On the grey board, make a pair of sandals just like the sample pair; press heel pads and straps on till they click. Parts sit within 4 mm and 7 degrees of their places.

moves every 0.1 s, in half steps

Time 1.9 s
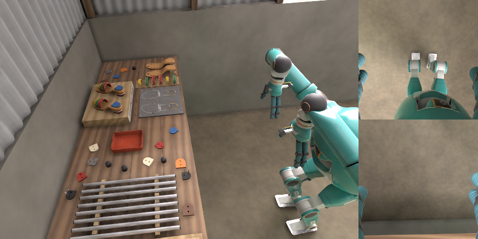C545 R598684455500600500510500401126t500425646i512574647m488574647e619654521 L596677384499600501490499600126t500575645i512426647m488426647e626647321

hold
R500496500 L500496500
R502486501e486504497 L502486501e487504502
R502472501e480500495 L502472501e479500504
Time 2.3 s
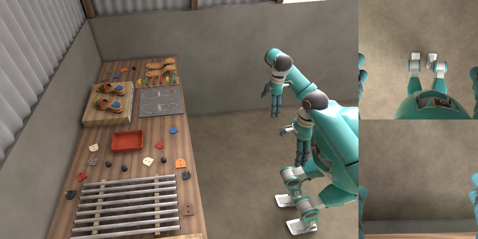C545 R598682455500600500510500401126t500425646i512574647m488574647e618655521 L597674384499600501490499600126t500575645i512426647m488426647e625647321

R500462500e481488494 L500462500e484488505
R500454500501500503500e484480491 L502454501499500502500e487480506
R502446501e488472489 L502446501e491474511
R500450500e498466492 L500450500e498470508
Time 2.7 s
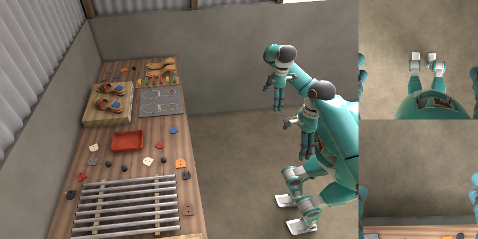C545 R598671455499600500511500401126t500425646i512574647m488574647e614650519 L597663384498600500490499600126t500575645i512426647m488426647e622643323

R500458500e503462495 L500458500e502466505
R500460500e505460498 L500460500e505462503
R500458500e505458498 L500460500e508458502
R500458500e505458498 L500458500e508458502
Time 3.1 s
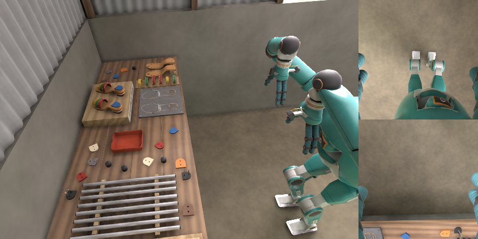C545 R598662455499600500510501401126t500425646i512574647m488574647e615642519 L597654384498600500490500600126t500575645i512426647m488426647e623634324

R500458500e505458498 L500458500e506458501
R500456500e507456499 L500456500e508456502
R500458500e507456499 L500458500e509458500
R500460500e507460499 L500460500e506460501
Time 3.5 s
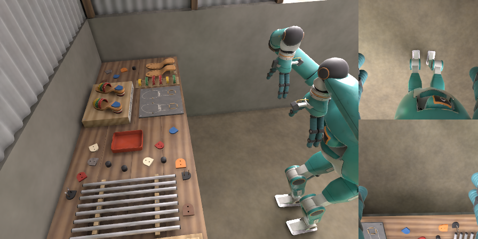C545 R598652455499600500511501401126t500425646i512574647m488574647e617632518 L597645384499600500490500600126t500575645i512426647m488426647e624625324

R500460500e505460498 L500460500e506460501
R500458500e507458499 L500460500e508458502
R500464500e507460499 L498466499e507462499
R498478499e508464502 L498478499e506466497
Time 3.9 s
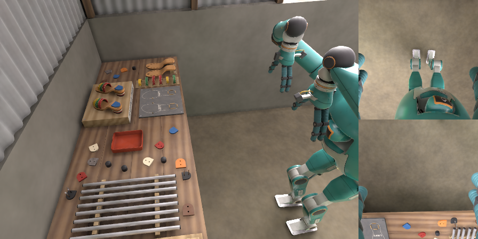C545 R598644455499600500510501401126t500425646i512574647m488574647e618623518 L597637384499600500490500600126t500575645i512426647m488426647e626616325

R496492500501500498500 L496490500501500498500
L496500500
hold
hold
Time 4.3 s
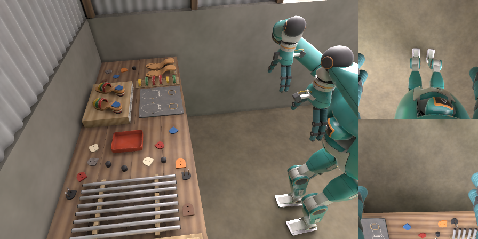C545 R597644455500600501510501401126t500425646i512574647m488574647e618621518 L596637384500600501490499600126t500575645i512426647m488426647e626614325

hold
hold
R500500500 B502500500
B508500500
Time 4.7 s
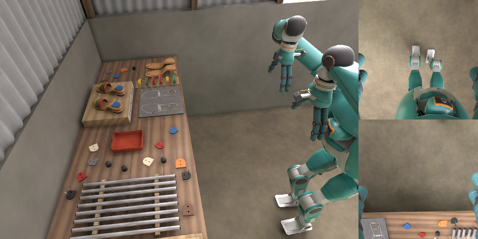C545 R597644455500600501510501401126t500425646i512574647m488574647e618621518 L596636384499600501490499600126t500575645i512426647m488426647e626614325

R498500499 B517501500
B526501499
B535501499
B542501499
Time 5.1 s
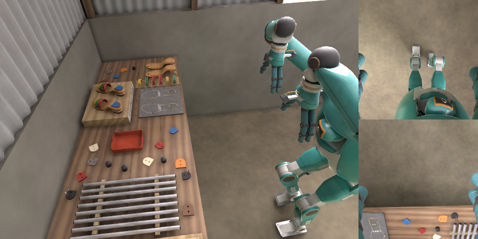C545 R585644453500600501510501401126t500425646i512574647m488574647e608621517 L584636382499600501491499600126t500575645i512426647m488426647e615614323

R497500501498500499500 B549501499
B555502499
B560502499
B564502498
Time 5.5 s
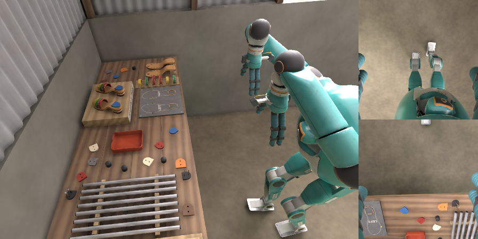C545 R560644450500600500510500400126t500425646i512574647m488574647e585621514 L559636380499600501491499600126t500575645i512426647m488426647e592614321

B566502498
B568502499
B569502499
B568502498
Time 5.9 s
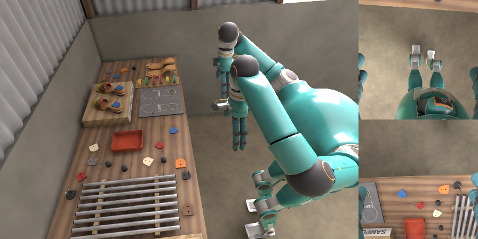C545 R530644447500600500509500400126t500425646i512574647m488574647e556621511 L528636376499600501491499600126t500575645i512426647m488426647e561614317

B566502498
B564502499
B560502499
B554501499
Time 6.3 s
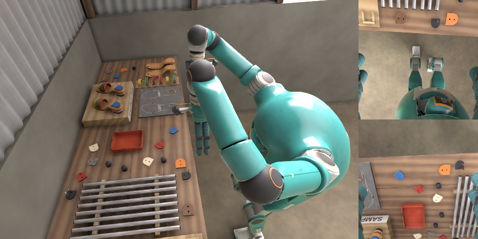C545 R503644444500600500509500400126t500425646i512574647m488574647e528621508 L501636373500600501492499600126t500575645i512426647m488426647e533614314

B548501499
B541501499
B534501499
B526501499
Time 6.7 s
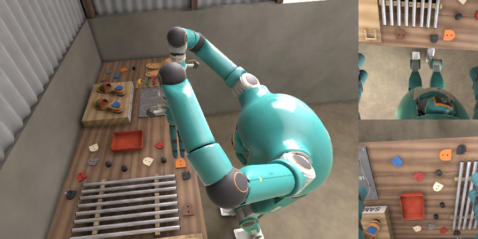C545 R486644443501600500509500400126t500425646i512574647m488574647e510621506 L484636372500600501492499600126t500575645i512426647m488426647e514614312

B517501500
B508500500
hold
hold
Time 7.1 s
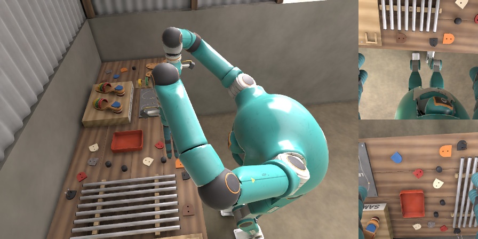C545 R483644443500600500509500400126t500425646i512574647m488574647e505621506 L481636372499600501492499600126t500575645i512426647m488426647e509614312

hold
hold
hold
hold
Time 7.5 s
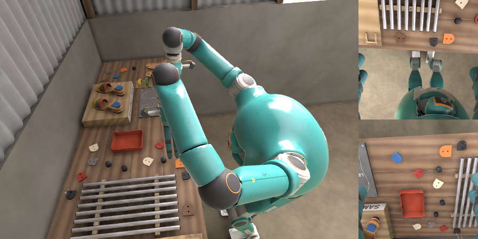C545 R483644442500600500509500400126t500425646i512574647m488574647e505621506 L481636372499600501492499600126t500575645i512426647m488426647e510614312

hold
hold
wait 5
Rt500501500i500499500m500499500 L500522484500488500500e516496477
Rt500510500i500490500m500490500 L499546465500474500500e531494453
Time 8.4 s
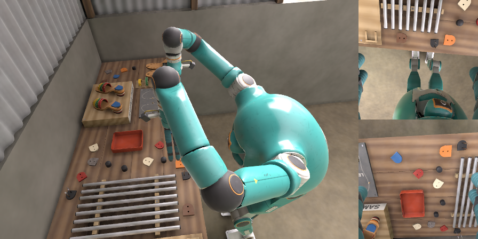C545 R483644443500600500509500400126t500426646i512573647m488573647e505621506 L481640369499600500486500599126t500575645i512426647m488426647e511613310

Rt500512500i500488500m500488500 L500568447500462500500e537502438
Rt500511500i500489500m500489500 L501582438501452498500
Rt500508499i500490499m500490499 L501590434501448498500
Rt500506500i500489500m500489500 L499590433501448498500
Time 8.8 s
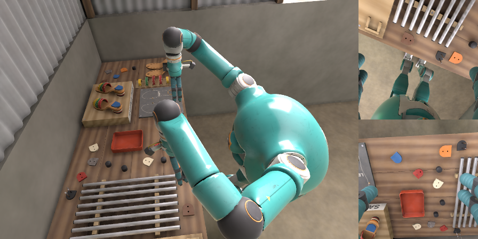C545 R483644442500600500509500400100t500440646i512557647m488557647e505621506 L481658356500600501452499588126t500575645i512426647m488426647e518618296

Rt500506500i500489500m500489500 L500590431500448500500
Rt500506500i500488500m500488500 L500590431500450500500
Rt500507500i500490497m500490497 L501586434500450500500e537532452
Rt500508500i500496500m500496500 L500580440498454499500e533530459
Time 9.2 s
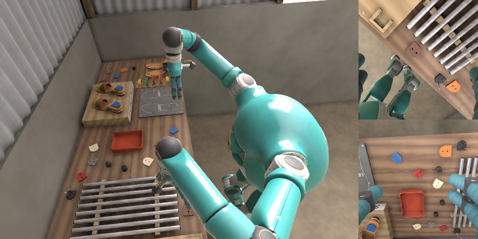C545 R483644442500600500509500400079t500447646i512544646m488544646e505621506 L480677341500600501422499563126t500575645i512426647m488426647e526626283

Rt500508500i500497498m500497498 L501560454498466499500
Rt500509497 L499542469500476500500
Rt500504500i500491498m500491498 L499520486500488500500
Rt500499500i500499499m500499499 L500506496
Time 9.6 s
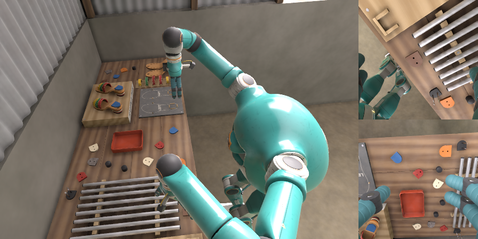C545 R483644442500600500509500400067t500455645i512540644m488540644e505621506 L480685336500600501414500551126t500575645i512426647m488426647e529630279

Rt500501498 L500500500500500500500
hold
hold
R498502499
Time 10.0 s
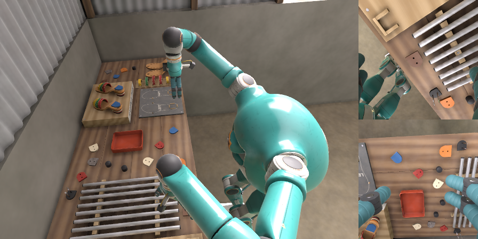C545 R483644442500600500509500400067t500457643i512541644m488541644e505621506 L480685336500600501414500551126t500575645i512426647m488426647e530630279

R494508494502500501500
R489518487502500504500
R481528480502500505500
R475536475502498508500e489502487
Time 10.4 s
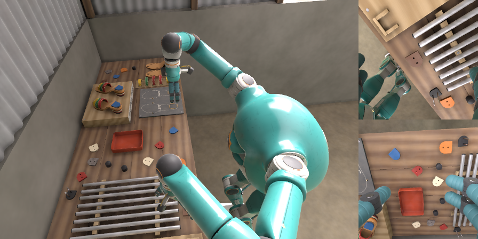C545 R480649439497600501509502400067t500457642i512541644m488541644e504622504 L480685336500600501414500551126t500575645i512426647m488426647e530630279

R471544470504498509500e488500484
R467554465505496512500e484502479
R464564461504494514500e481508477
R462572458503490515500e478510474
